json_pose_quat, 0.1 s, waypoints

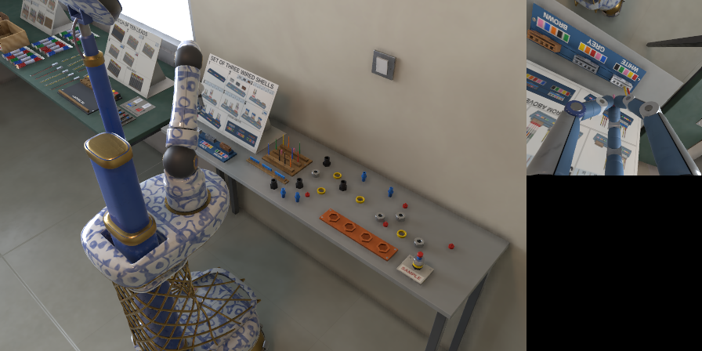R 429 392 913, 0 -1 -100, 2 100 -1, 2, tips 0 -9 146, 7 4 146, -8 5 146. Base. Camera -624 -1099 2099, 52 55 -66, 70 -72 -4
{"arm": {"position": [0.429, 0.392, 0.913], "rotation": [0.000, -0.008, -1.000, 0.006], "gripper": 0.002, "thumb": [0.000, -0.009, 0.146], "index": [0.007, 0.004, 0.146], "middle": [-0.008, 0.005, 0.146]}, "base": [0.000, 0.000, 0.000]}

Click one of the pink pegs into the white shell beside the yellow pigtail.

{"arm": {"position": [0.428, 0.404, 0.868], "rotation": [0.002, -0.030, -1.000, 0.000], "gripper": 0.000, "thumb": [0.000, -0.001, 0.142], "index": [-0.003, -0.002, 0.140], "middle": [0.003, -0.002, 0.139]}}
